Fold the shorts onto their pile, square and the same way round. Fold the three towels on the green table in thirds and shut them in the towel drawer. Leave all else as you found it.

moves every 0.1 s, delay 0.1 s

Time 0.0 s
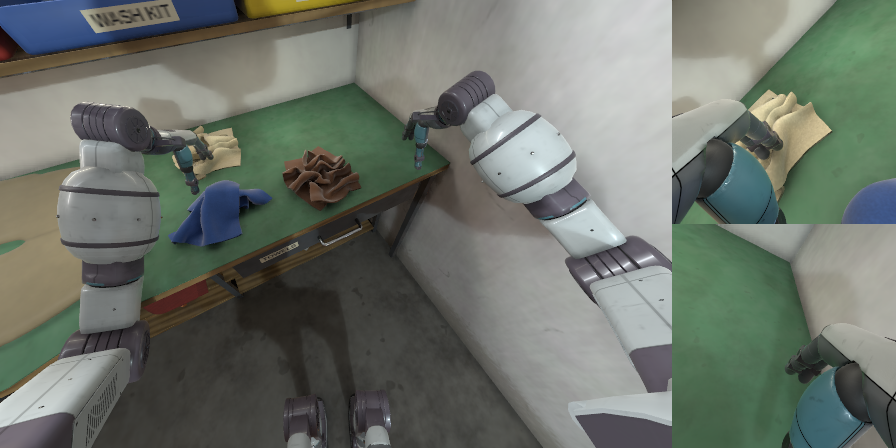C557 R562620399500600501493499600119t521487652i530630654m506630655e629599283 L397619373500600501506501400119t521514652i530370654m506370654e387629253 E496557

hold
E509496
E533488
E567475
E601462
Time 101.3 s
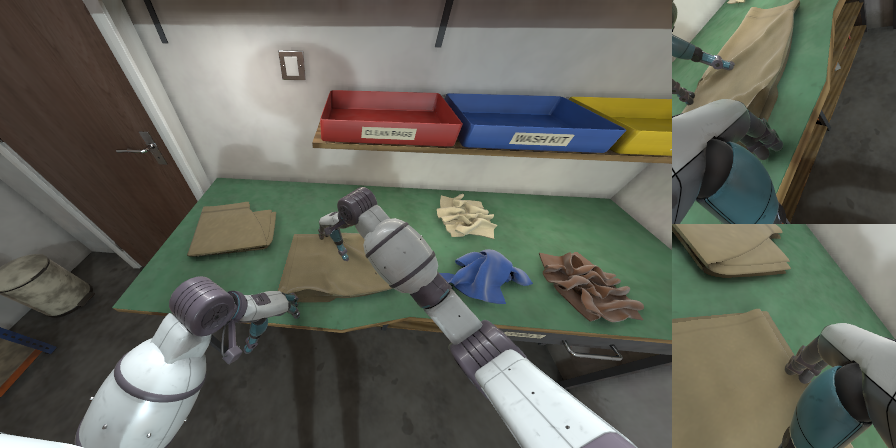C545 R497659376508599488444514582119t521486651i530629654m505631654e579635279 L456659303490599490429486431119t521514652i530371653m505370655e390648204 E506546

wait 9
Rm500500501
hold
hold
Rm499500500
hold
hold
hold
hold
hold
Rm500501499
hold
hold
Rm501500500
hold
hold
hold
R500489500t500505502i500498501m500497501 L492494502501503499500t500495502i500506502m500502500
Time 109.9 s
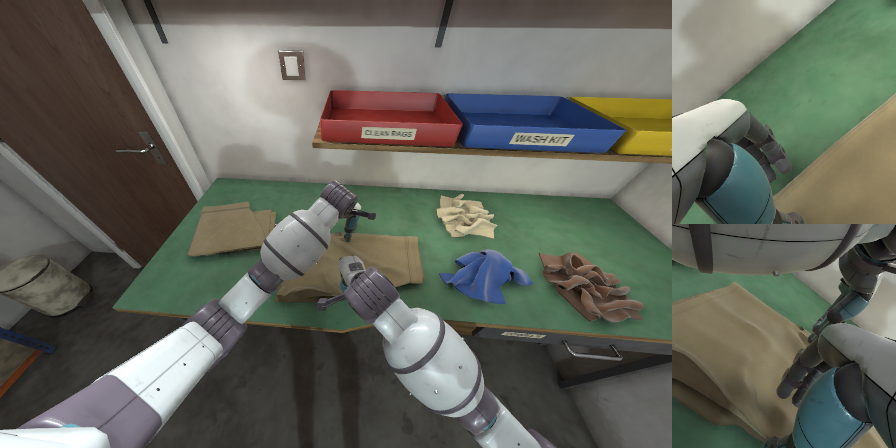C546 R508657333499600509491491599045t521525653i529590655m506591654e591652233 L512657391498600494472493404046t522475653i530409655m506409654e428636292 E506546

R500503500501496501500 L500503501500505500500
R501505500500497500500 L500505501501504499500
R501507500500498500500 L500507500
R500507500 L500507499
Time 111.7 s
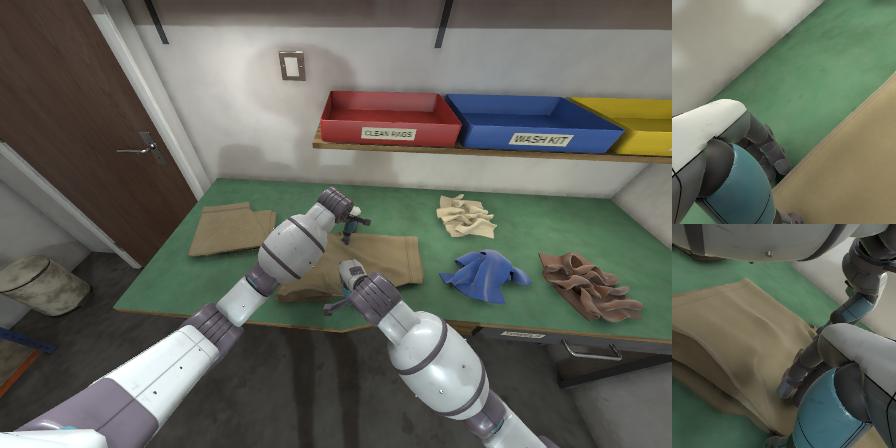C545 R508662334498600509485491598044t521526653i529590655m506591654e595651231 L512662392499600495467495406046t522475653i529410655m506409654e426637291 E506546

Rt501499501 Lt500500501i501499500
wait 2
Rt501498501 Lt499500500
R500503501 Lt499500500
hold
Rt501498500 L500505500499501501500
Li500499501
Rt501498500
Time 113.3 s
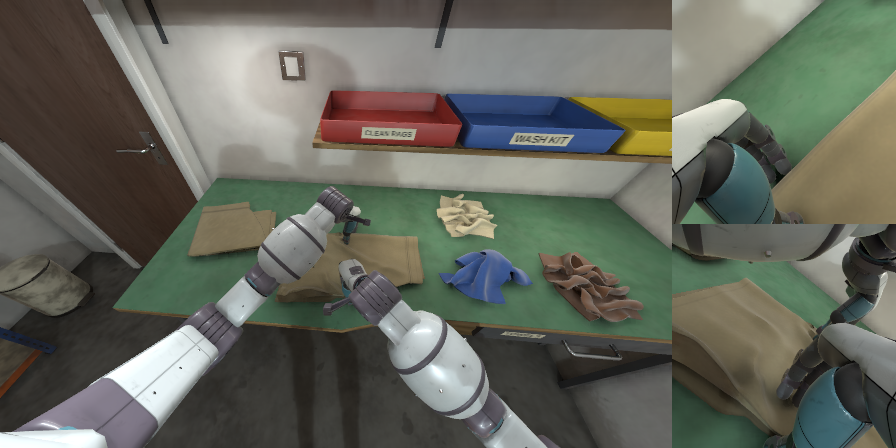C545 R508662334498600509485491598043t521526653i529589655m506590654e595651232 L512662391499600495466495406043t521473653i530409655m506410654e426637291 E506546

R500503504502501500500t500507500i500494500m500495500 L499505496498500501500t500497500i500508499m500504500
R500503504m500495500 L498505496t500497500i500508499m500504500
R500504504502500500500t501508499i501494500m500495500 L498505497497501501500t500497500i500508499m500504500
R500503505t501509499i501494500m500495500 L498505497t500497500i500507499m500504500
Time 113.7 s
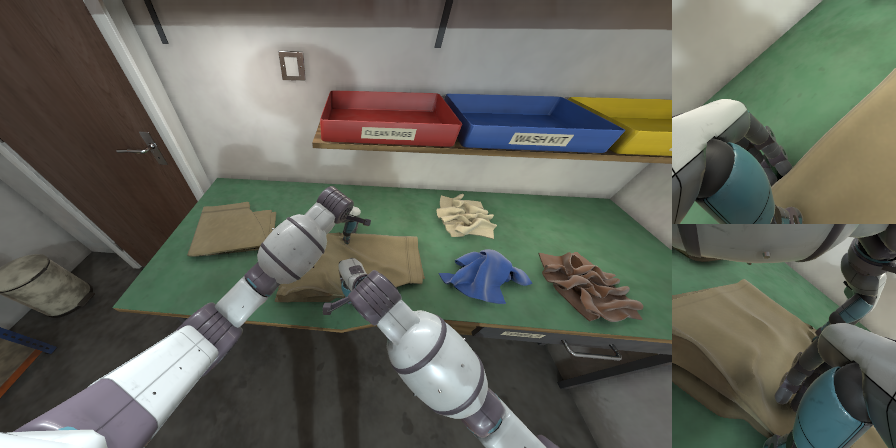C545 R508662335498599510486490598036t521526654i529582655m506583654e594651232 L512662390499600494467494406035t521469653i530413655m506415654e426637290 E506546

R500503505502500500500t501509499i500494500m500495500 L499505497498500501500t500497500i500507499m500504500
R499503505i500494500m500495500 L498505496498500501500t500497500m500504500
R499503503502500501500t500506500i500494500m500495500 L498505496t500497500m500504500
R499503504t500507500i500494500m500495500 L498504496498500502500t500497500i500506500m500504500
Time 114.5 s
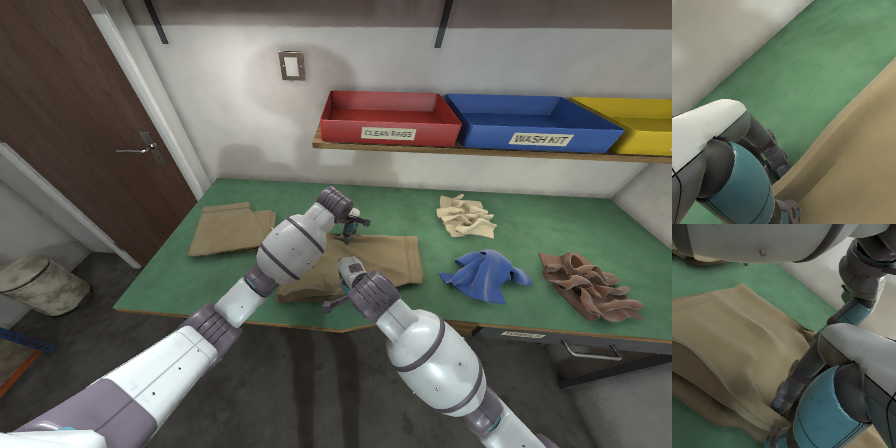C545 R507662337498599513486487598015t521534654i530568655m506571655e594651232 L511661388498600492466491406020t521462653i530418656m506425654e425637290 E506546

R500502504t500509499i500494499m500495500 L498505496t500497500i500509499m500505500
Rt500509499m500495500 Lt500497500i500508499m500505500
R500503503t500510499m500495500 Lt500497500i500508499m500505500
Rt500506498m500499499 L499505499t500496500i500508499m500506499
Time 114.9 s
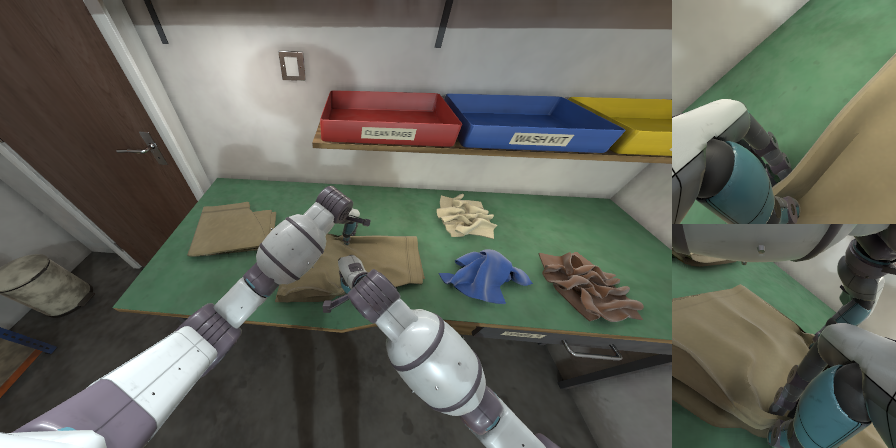C545 R507662338498599514486486598004t521540654i530562655m506565655e594651232 L511662387497599490467490406011t522459653i530425655m506430655e425637290 E506546

Rt502519494i499490496m500495497 L499505499t500496500i500507499m500506499
Rt503532488i498482492m501491495 Lt500495500i500507499m500501499
Rt504539484i498477489m501488494 Lt500498499i500503499m500502499
Lt501486495i499511496m501506497
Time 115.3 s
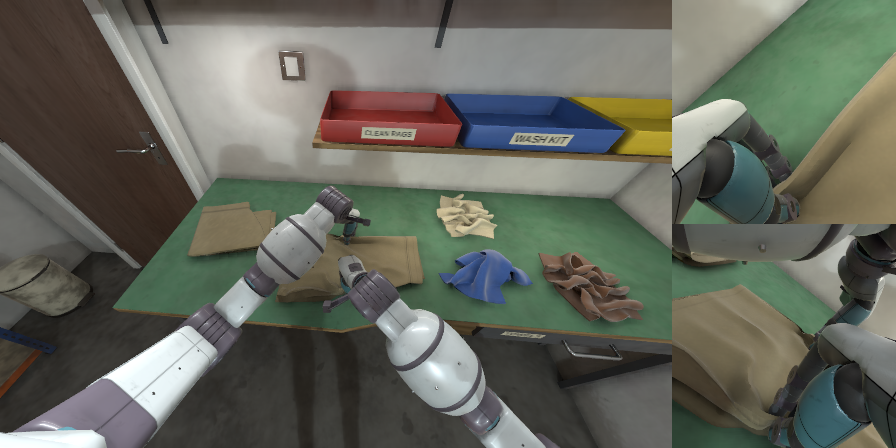C545 R507662338498599514486486598000t522543654i532561654m506562654e594651232 L511662387497599490466489406006t522458654i530430655m505433655e425637290 E506546

Ri494481490 Lt502474490i499519492m501511495
Ri496478489 Lt504466486i499524490m501514494
Li499522490
hold
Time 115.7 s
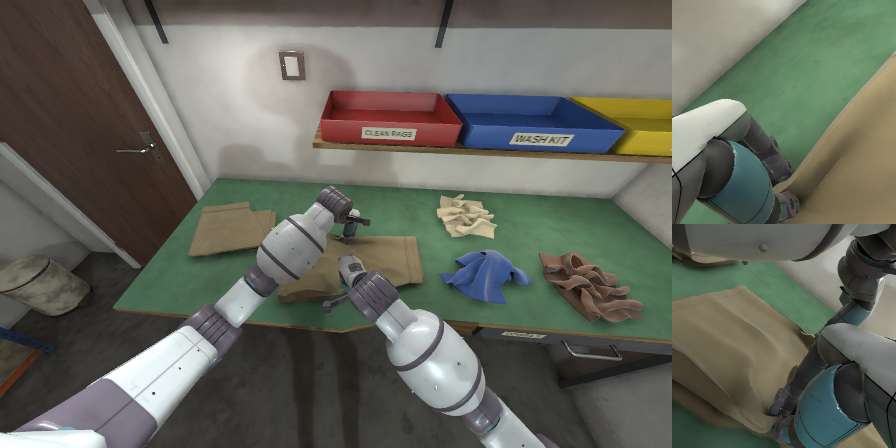C545 R507662338498599514486485598000t520545653i530561654m505562653e594651232 L511662387497599490466489406000t522454653i531433654m506434654e425637290 E506546

Lt503468486
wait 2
R500499500 L499502500500500500500
R500494500501500500500 L499497499501500500500
R500489501 L500492499502500500500i495520491
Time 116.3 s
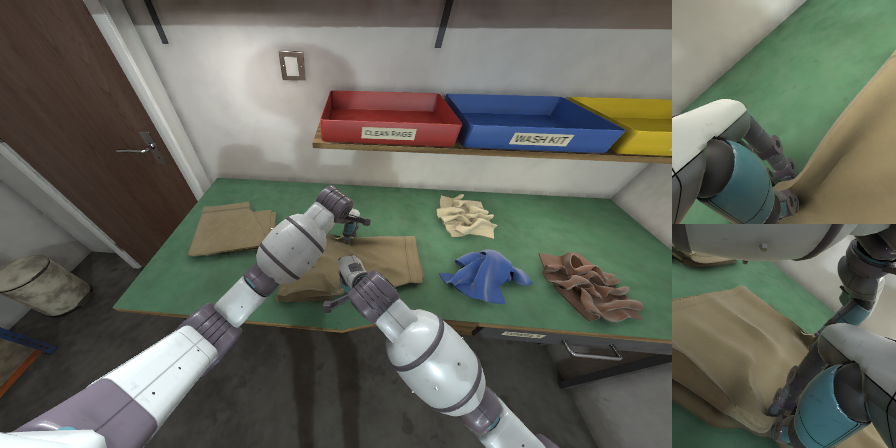C545 R507662338498599515486485598000t520545654i531560654m505561653e594651232 L511661387497599490466489406000t522453652i534435654m505435654e425637290 E506546

R500485500502500501500 L500487500503500499500
R500484500502500501500 L500483500503500499500m501511494
R500484499502500500500 L499484499503500499500t504469486i496521490
R500483500502500500500 L500484499503500499500
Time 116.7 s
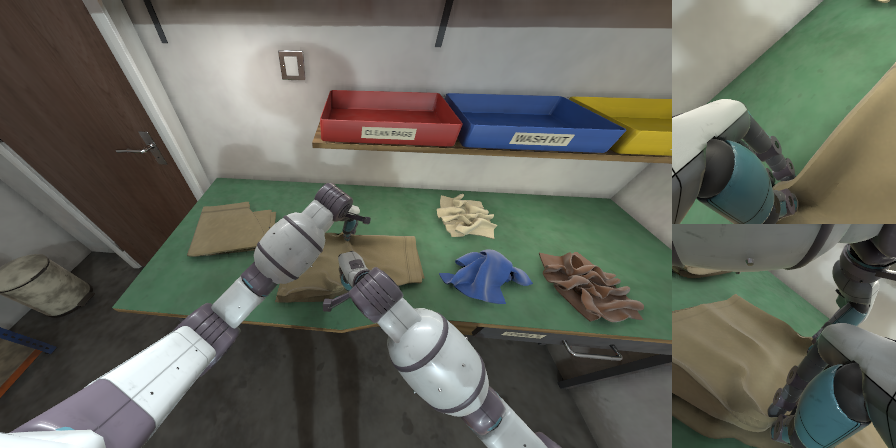C546 R507656338497598517486483597000t520545654i531561654m505561653e594651233 L511656386498600493466493406000t522453652i532434655m505436654e424637290 E506546

R500484500 L500485500503500499500
R500486500501500500500 L500485500503501500500i493519491
R500488499501500500500 L500487500502501500500
R500491499501501500500 L500491500501500500500
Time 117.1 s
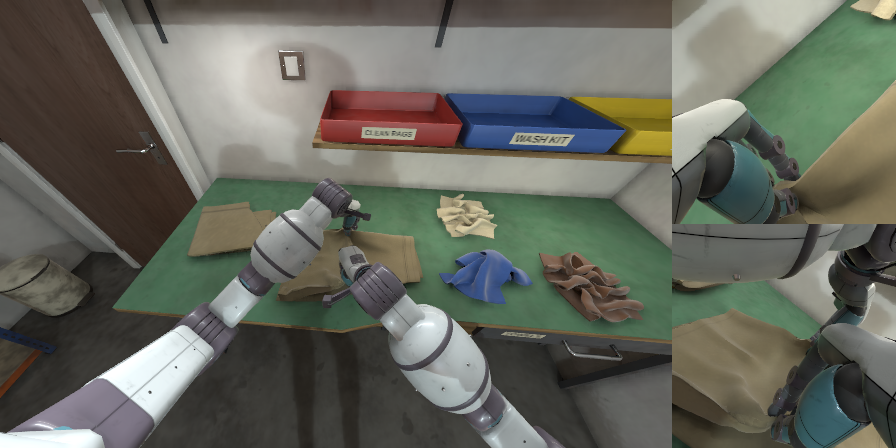C546 R507649338496598519486480597000t520545654i531561654m505561653e593651235 L511650386499600498466498406000t522452652i535436654m505436654e423636290 E506546

R500494500 L500494500501500499500i498522490
L501497500
L500499500
Lt505469487
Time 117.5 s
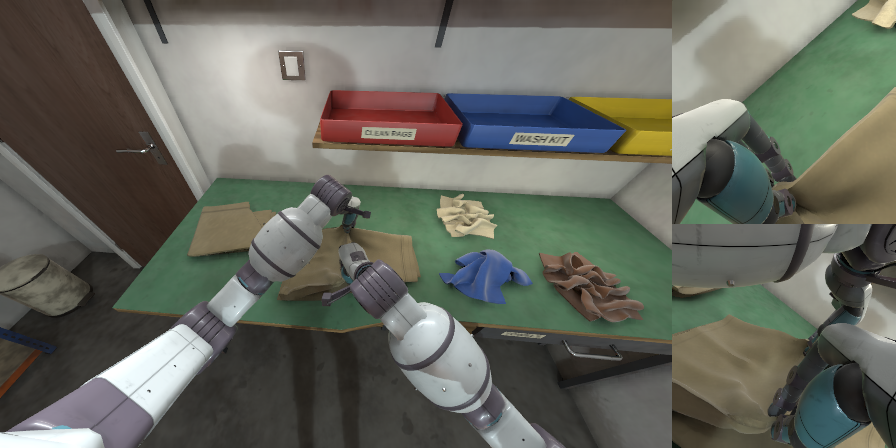C546 R507646338497598520487479597000t520545654i531561654m505561653e593651236 L511647386500600500466500406000t520452652i531434655m504436654e423636291 E506546

Li497521490
Lt505469487
Li497522490m502512495
Lm502512494
hold
Lt505468486m502513493
hold
L500501500i497523489
R500503500 L500503500
R500506500498501500500e501499502 L500506500
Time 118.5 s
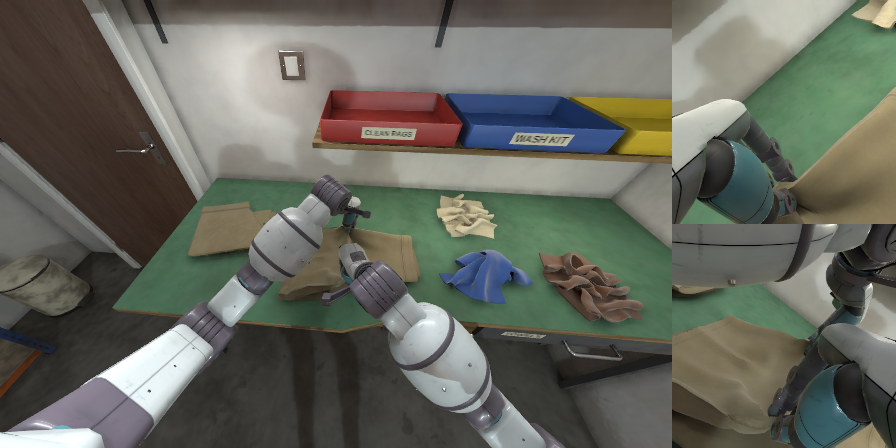C546 R507646338497598520486479597000t520545654i531561654m505561653e593651236 L511647386500600499466499406000t520451652i531434655m504436655e423636291 E506546

R500510499496501499500 L500510500499500501500
R500511500496502499500 L500512500
R500512500496502499500 L500513500499500501500
R500512500496502500500 L500513500499499500500
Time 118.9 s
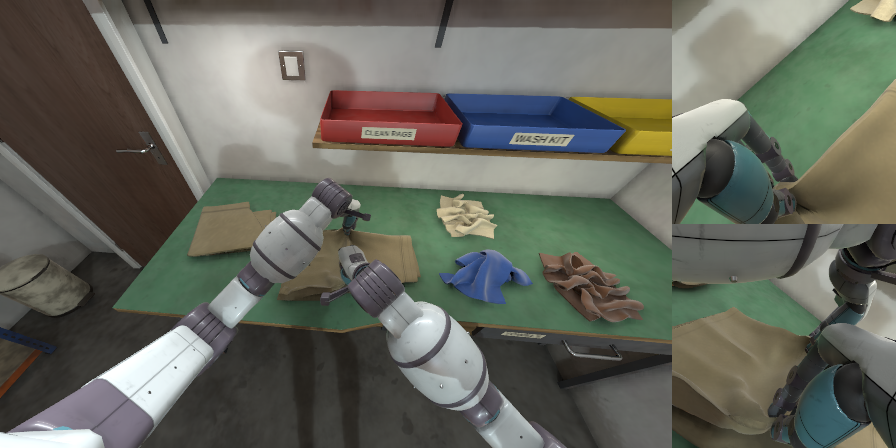C546 R507650338498599516488484598000t520545654i531561654m505561653e592651236 L511650386499600498466498406000t520451652i531434655m504436655e423637290 E506546

R501512499495502500500 L500513501498499500500
R501512499495502499500 L500513501
R500510500496502499500 L500511501
R499509500497501499500 L500511500499500501500
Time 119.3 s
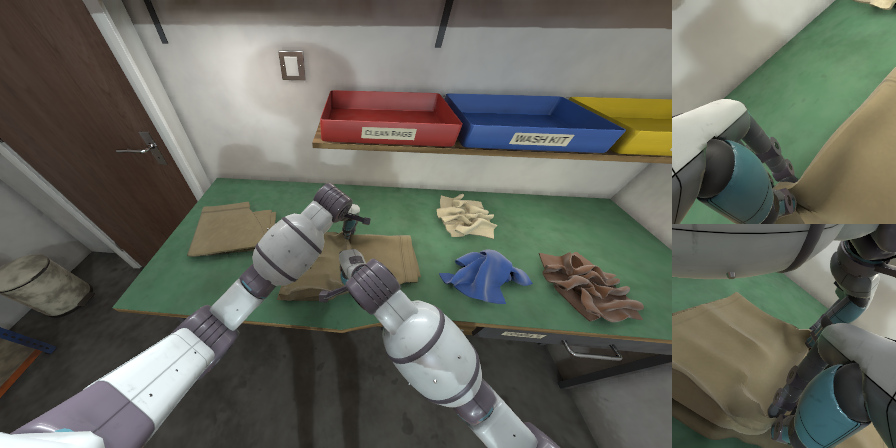C545 R508655338499600510491490599000t520545654i531561654m505561653e590651236 L511656387499600496467496406000t520451652i531434655m504436655e424638289 E506546

R500508500497501499500 L500508500
R500505500 L500505500
R500502500
hold
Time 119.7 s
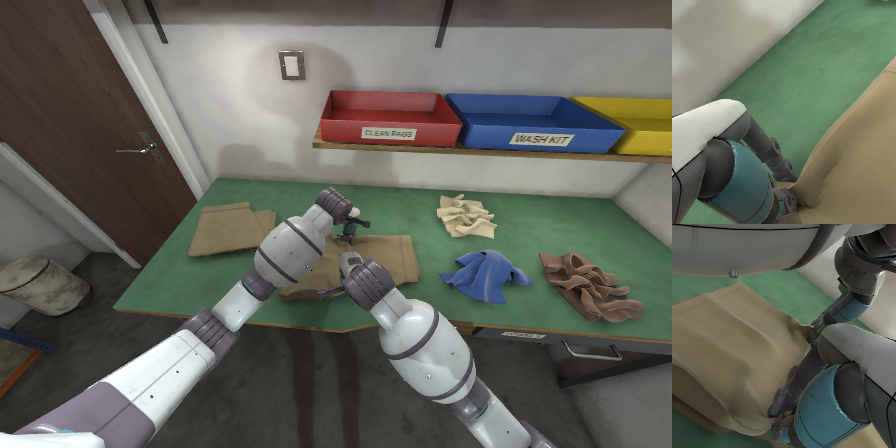C546 R508658337500600506492494600000t520545654i531561654m505561653e589652237 L511659387498600495467495406000t520451652i531434655m504436655e424638288 E506546

hold
R501500499t505534485i497479490m501492495
R501499499t504518493i498495497m501505500
R500498499499500501500t502487500i499523502m500527502
R500498499t501467500i500536501m501533502
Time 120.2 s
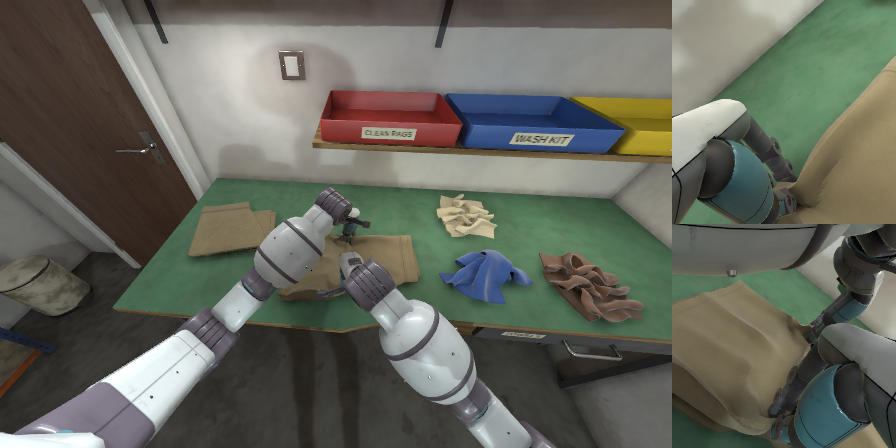C546 R508658337500600506492494600000t520545653i531561654m505563653e589652236 L511659387498600495467495406000t520451652i531434655m504436655e424638288 E506546

Rt502463500i500539499m500535500
R501499499500501500500t500475500i500525498m500520499
Rt500492500
hold
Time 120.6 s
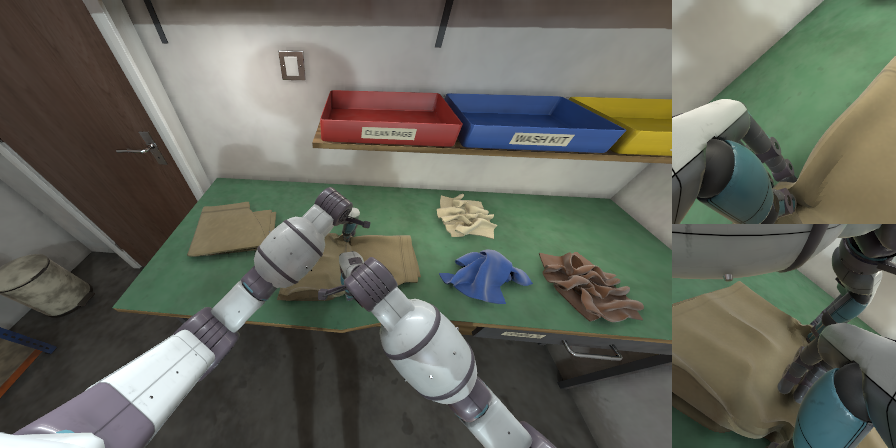C546 R508658337499600505493495600067t522513653i530601654m506601654e589652236 L511659387498600495467495406000t520451652i531434655m504436655e424638288 E506546

Rt500501500
Ri500500501
hold
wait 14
R500501506
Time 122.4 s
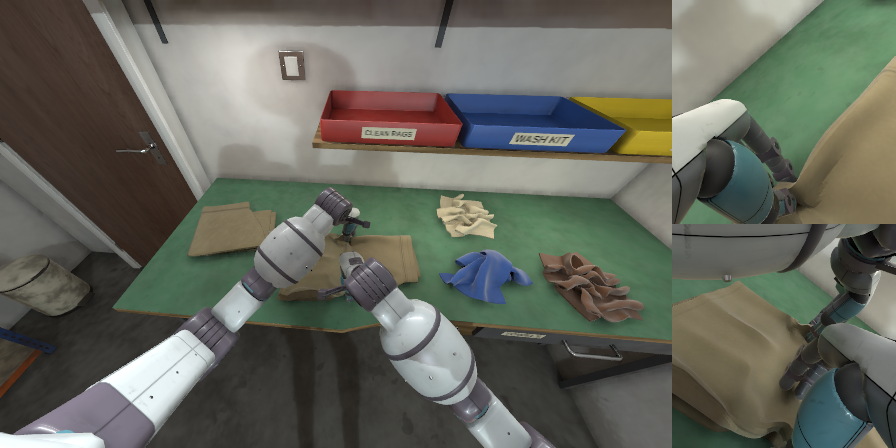C546 R508658337499600505493495600070t521513653i530603655m506603654e589652236 L511659387498600495467495406000t520451652i531434655m504436655e424638288 E506546

R500504512499499499500
R500507511
R500509506499500500500
R500506501
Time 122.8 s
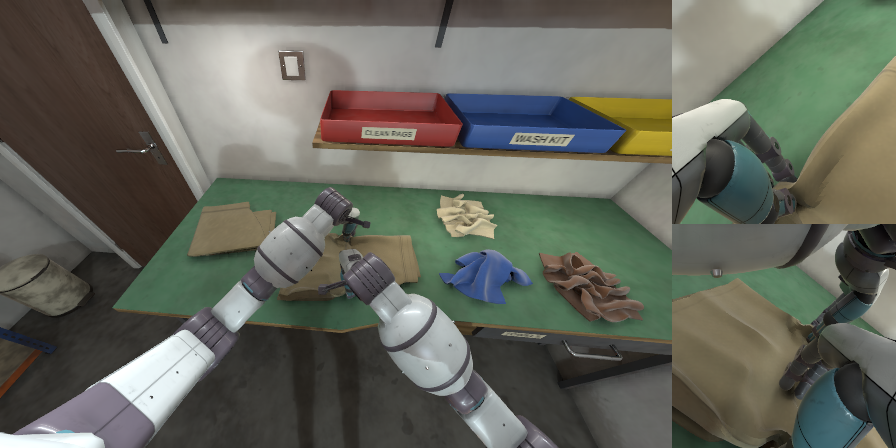C546 R508660340500600504492496600070t521513653i530603655m506603654e588652238 L511660387498600495467495406000t520451652i531434655m504436655e424638288 E506546

hold
hold
R500501500
hold
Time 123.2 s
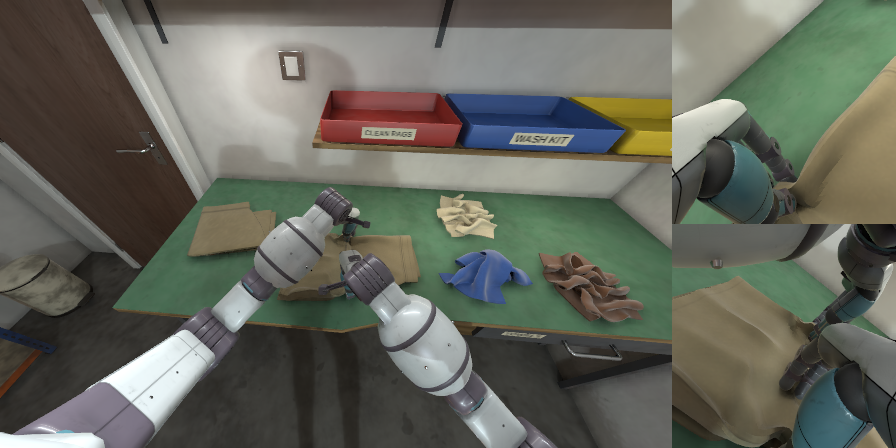C545 R508661340500600504492496600070t521513653i530603655m506603654e588652238 L511659387498600495467495406000t520451652i531434655m504436655e424638288 E506546

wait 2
R500501500
R500503500
R500505500
R500504500
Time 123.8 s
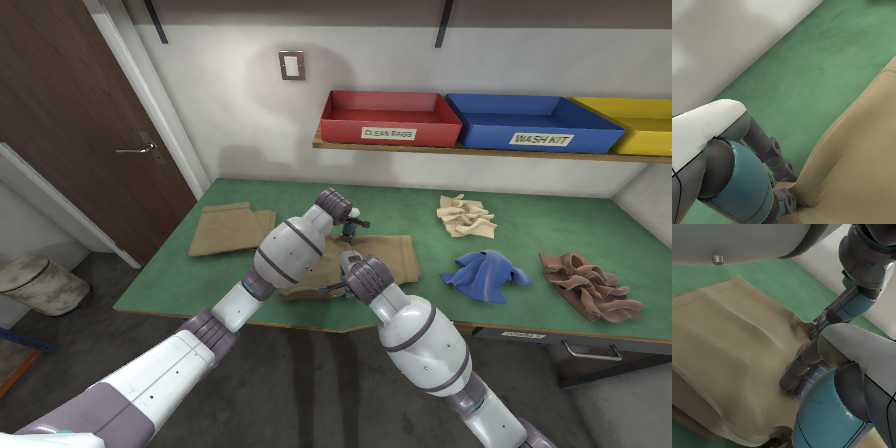C546 R508661340500600504492496600070t521513653i530603655m506603654e588652238 L511659387498600495467495406000t520451652i531434655m504436655e424638288 E506546

R500504500
R500504500
Rm500500501
Ri500500499
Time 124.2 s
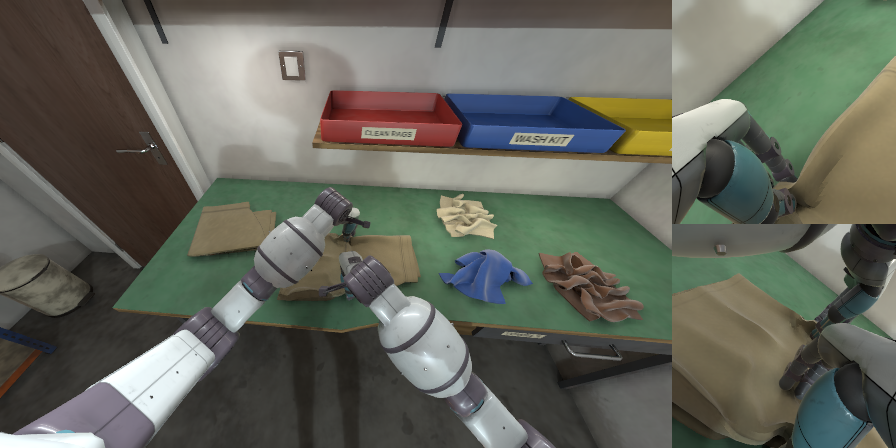C545 R508662341500600504492496600070t521513653i530603655m506603654e588652237 L511659387498600495467495406000t520451652i531434655m504436655e424638288 E506546

R500504500
hold
R500504500
hold
Ri499499500m501501500
Rt500501500
Ri499499501
Ri500499501m500501501
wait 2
Le495497503
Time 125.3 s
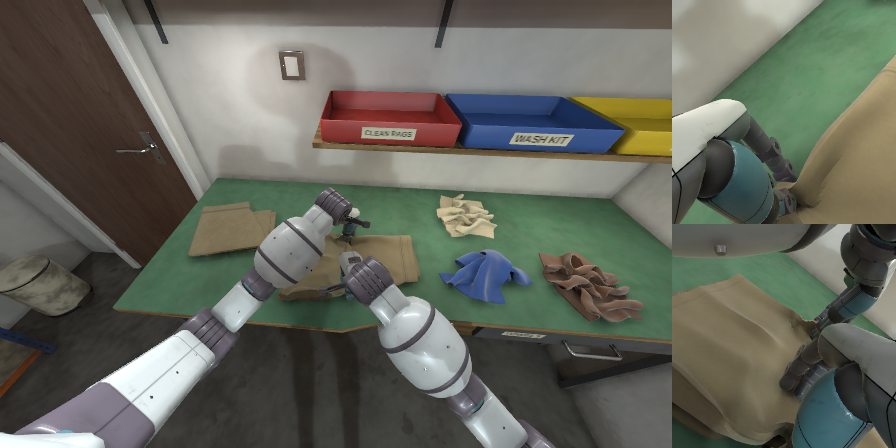C545 R508662341500600504492496600070t521513653i530603655m506603654e588652237 L511659387498600495467495406000t520451652i531434655m504436655e424638288 E506546

Le485489510
Le477482516
Le475478519
Le475477519
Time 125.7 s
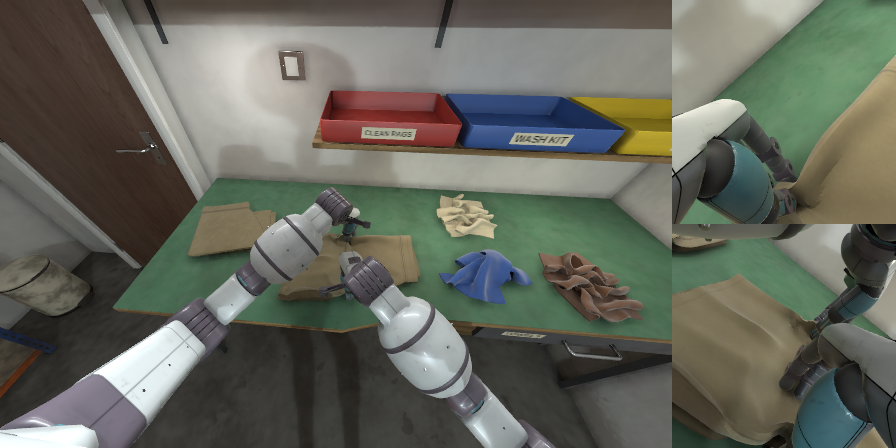C545 R508662341500600504492496600070t521513653i530603655m506603655e588652237 L511659387497600496467495406000t520451652i531434655m504436655e419634292 E506546

L500500501e477475519
Rm501502501 Le481477516
hold
hold
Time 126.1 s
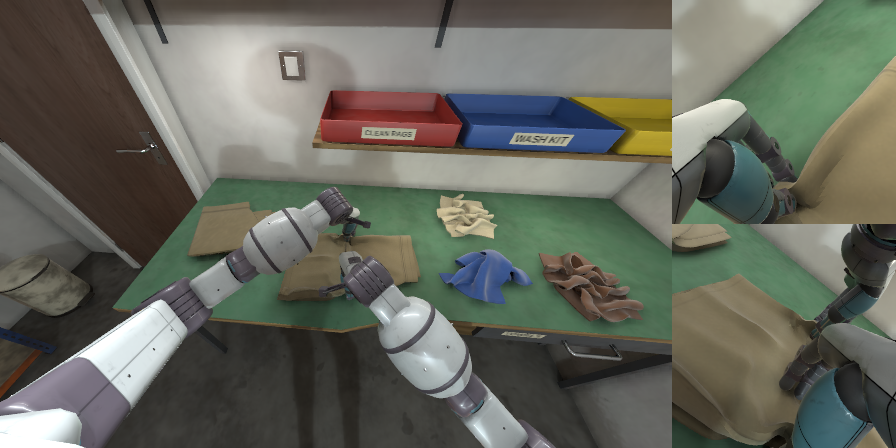C545 R508662341500600504492496600070t521513653i530603655m506603655e588652237 L511659387497600496467495406000t520451652i531434655m504436655e410624300 E506546

hold
Rm500502500
hold
Rt500503500i500498499m500499500
R500504502t500506500i500495500m500495500
R500504503t500509500i500492500m500491500
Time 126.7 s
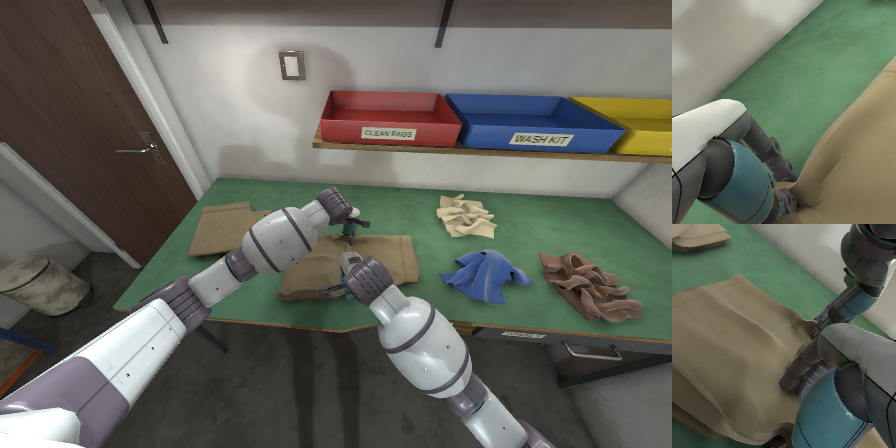C545 R508662341500600504492496600069t521513653i530602654m506603654e588652237 L511659387498600495467495406000t520451652i531434655m504436655e409624300 E506546

R500504503500500500500t500512500i500489500m500488500
R500504503t500512500i500488500m500488500
R500504503500500500500t500511500i500489500m500494500
R500504503t500510500i500495500m500495500
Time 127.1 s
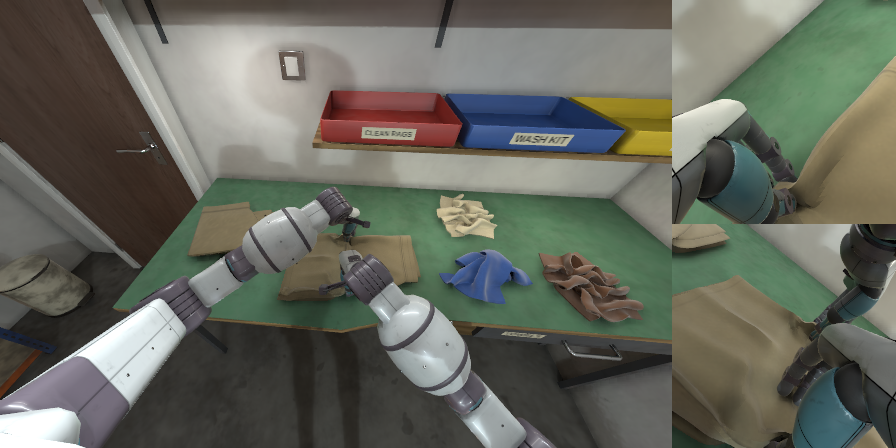C545 R508662342500600505492495600050t521522653i530593655m506592655e588652238 L511659387498600495467495406000t520451652i531434655m504436655e409624300 E506546

R500504502500500500500t500503500i500495500m500495500
R500504503t500504500m500496500
R500504504t501506499i500495499m500498499
R500504504t502520496i500488497m500495498
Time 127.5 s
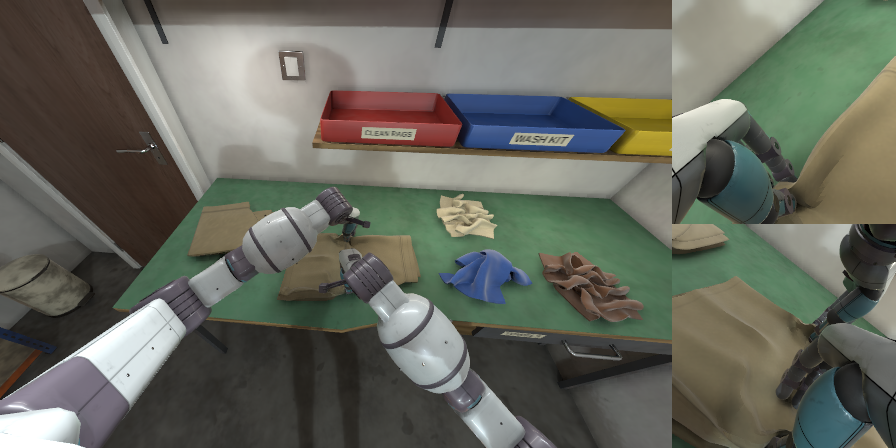C545 R508662343499600505492495600044t521523654i530588655m506588655e587652239 L511659387498600495467495406000t520451652i531434655m504436655e409624300 E506546

R500504503501500500500t503530492i500482495m500492497
R500503503t502523495i500486497m500494499
R500503501t500509498i500493499m500495500
R500503500t499497502i500499501m500497501
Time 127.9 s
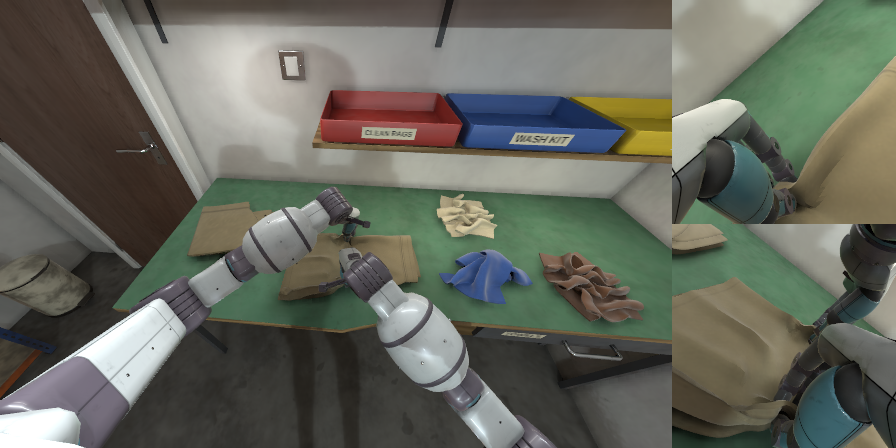C546 R508663345499600506492494600011t524547649i530575652m506582652e587652239 L511659387498600495467495406000t520451652i531434655m504436655e409624300 E506546

R500504500t499495502i500500501
Rt499494502i500501501
hold
Rt499496501i500502501m500498501
Rt499497501i500503501m500499501
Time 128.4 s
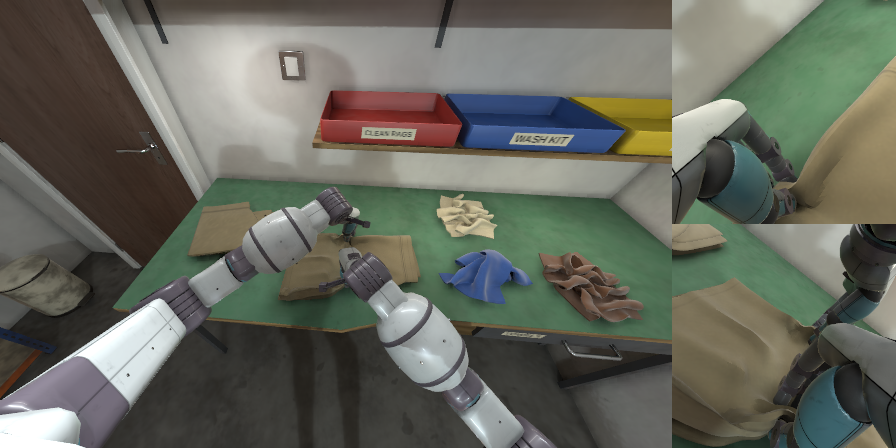C545 R508663345499600507492493599017t522540652i530575653m506581653e587652239 L511659387498600495467495406000t520451652i531434655m504436655e409624300 E506546

Rt499497501
Rt500497501i500503501
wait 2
R500505499500500500500
R500505498502500500500
R500504498503500500500
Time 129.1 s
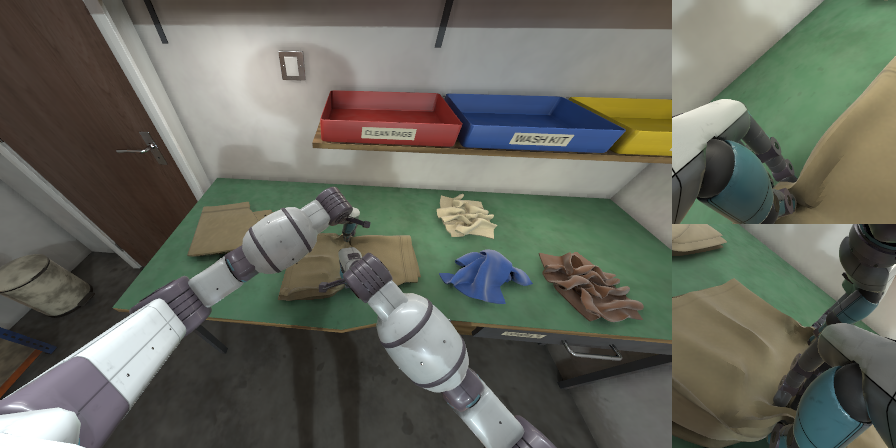C545 R508662345499600508492492599020t522538652i530577654m506580654e587652239 L511659387498600495467495406000t520451652i531434655m504436655e409624300 E506546

R500505499503500500500
hold
hold
R500505500
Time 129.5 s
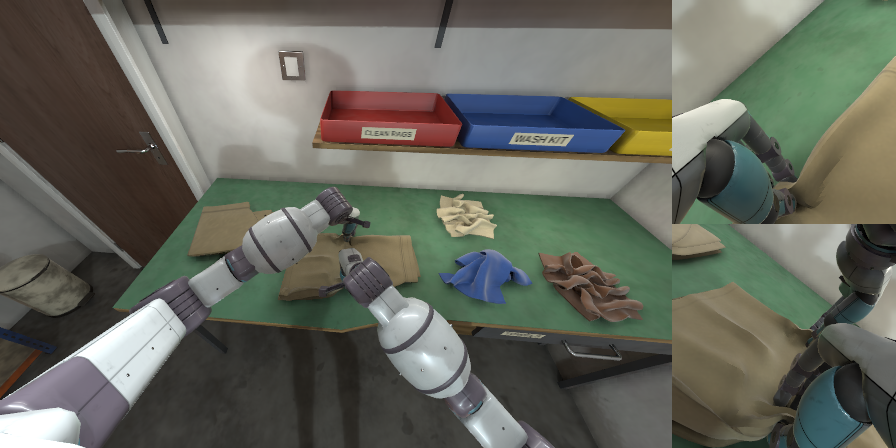C545 R508662345499599511492489599020t522538652i530578654m505580654e588652237 L511659387498600495467495406000t520451652i531434655m504436655e409624300 E506546

Rt500497501
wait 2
R500504500t500504499i500496499m500497499
R500504501501500500500t501515496i499489497m501493498
R500504502502500500500t503527491i499482494m501490496
R500504502502500500500t503529489i499483493m501490496
R500503502502500500500i500484494m500491497
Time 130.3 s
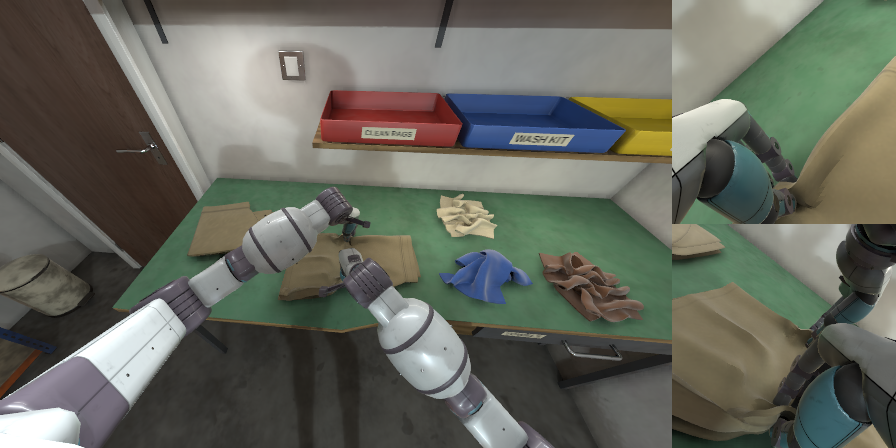C545 R508663345499599512492488599008t522545651i529572653m506576653e588652236 L511659387498600495467495406000t520451652i531434655m504436655e409624300 E506546

R501503502502500500500t503524490m500492498
R501504503i500484494m500492498
R500504503501500500500t503525490i499483494m500492497
R500504504502500500500i499483494m500491497
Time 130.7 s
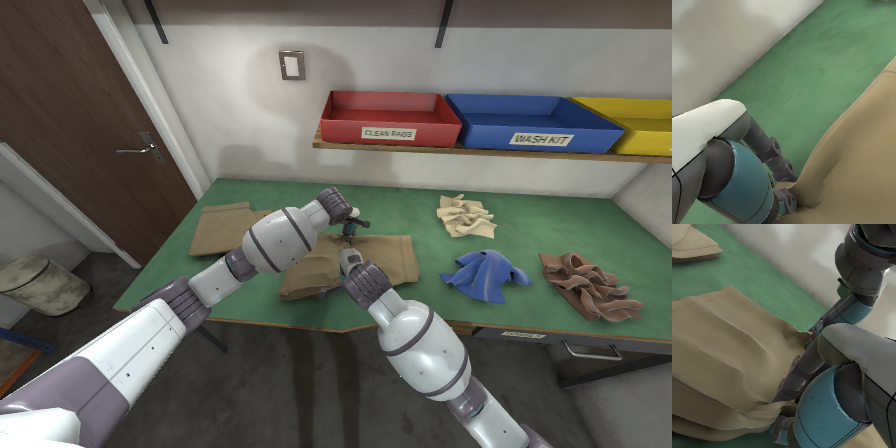C545 R508663346499599515492485599005t522546651i530571653m506573653e588652236 L511659387498600495467495406000t520451652i531434655m504436655e409623300 E506546

Rt503526489i500482493
R501504503501500500500t503527489i500482493m501491497
Rt503528489i500482493
Ri499482493
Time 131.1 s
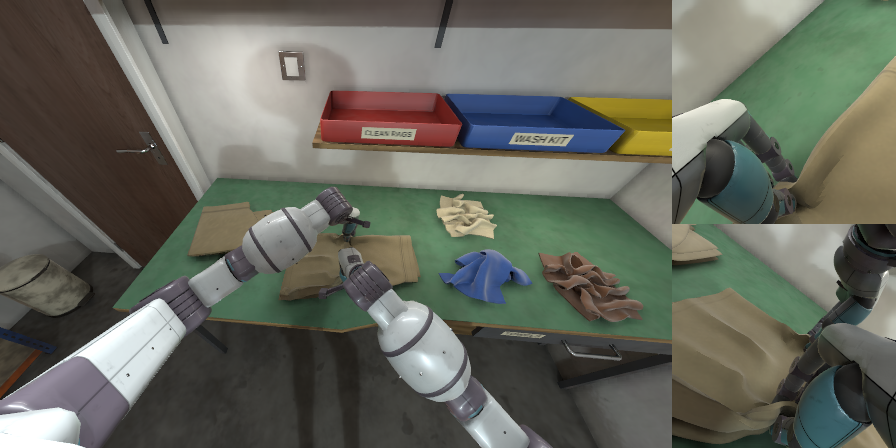C545 R507663347499599517492483598004t523545651i530570653m506571653e588652235 L511659387498600495467495406000t520451652i531434655m504436655e409624300 E506546

R501505502
Rt503529488i498481492m500491496
hold
Ri499481492
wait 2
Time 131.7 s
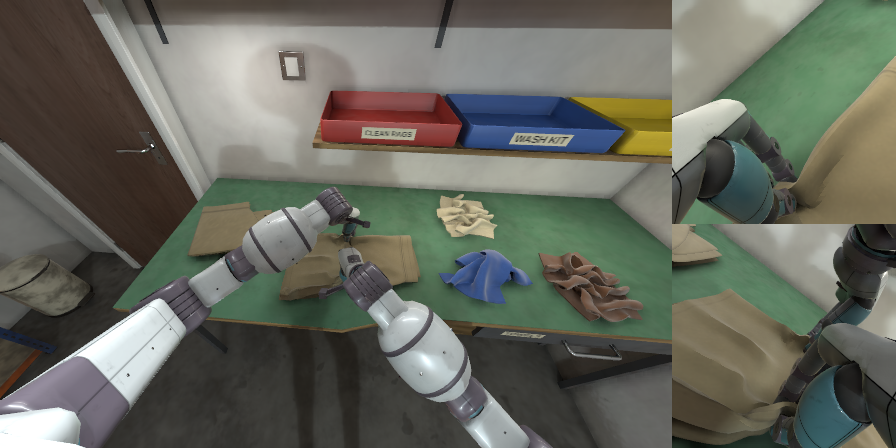C545 R507662347498599517492483598004t522545652i529569654m505570653e589652235 L511659387498600495467495406000t520451652i531434655m504436655e409624300 E506546

R502501502t503530488 L500498501
R501497502501500500500 L499494501
R501491502i500480492 L499490501501500499500
R501486501501499500500m501491497 L500487500
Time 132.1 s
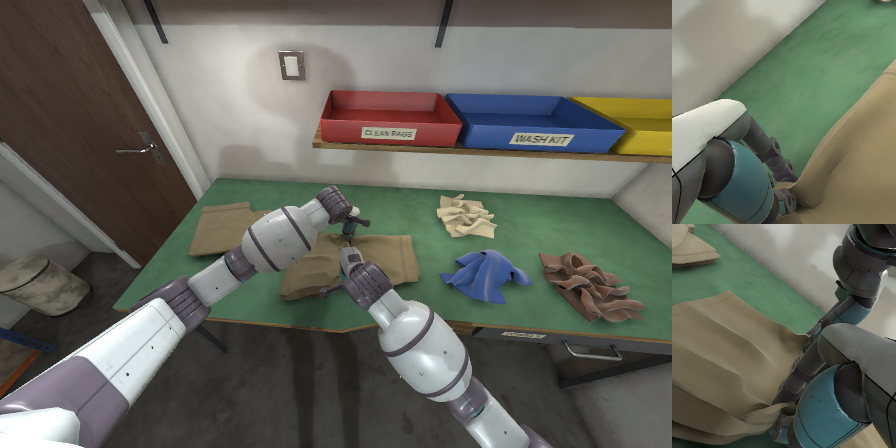C546 R508661347498598517492482598003t522546652i529570654m505570653e589652235 L511658387498600495467495406000t520451652i531434655m504436655e409623300 E506546

R500483500501499500500 L500486499501500499500
R500484499501499500500t503530487i498479491m501490496 L500486500502500500500e496494504
R500484500t503531487 L500487500
R500483500501499500500 L500486500501500500500
